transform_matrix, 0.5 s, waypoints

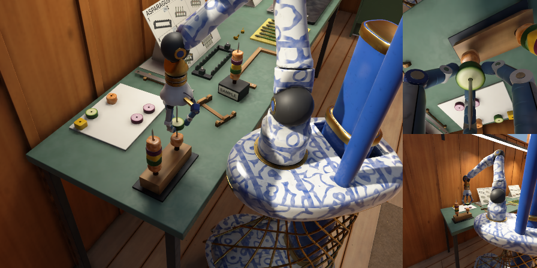R 345 -135 962, -1 -1 -100, 99 -16 -1, 38, tips 0 -27 146, 25 13 146, -22 13 146. Base. Camera 518 673 1676, -22 -70 -68, -96 27 3
matrix: 0.157 0.988 -0.009 0.345 0.988 -0.157 -0.007 -0.135 -0.008 -0.007 -1.000 0.962; gripper: 0.038; thumb: 0.000 -0.027 0.146; index: 0.025 0.013 0.146; middle: -0.022 0.013 0.146
base: 0.000 0.000 0.000

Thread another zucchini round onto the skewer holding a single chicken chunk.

matrix: 0.143 0.990 -0.001 0.345 0.990 -0.143 -0.004 -0.135 -0.005 0.000 -1.000 0.944; gripper: 0.023; thumb: 0.000 -0.018 0.142; index: 0.013 0.006 0.141; middle: -0.012 0.007 0.142
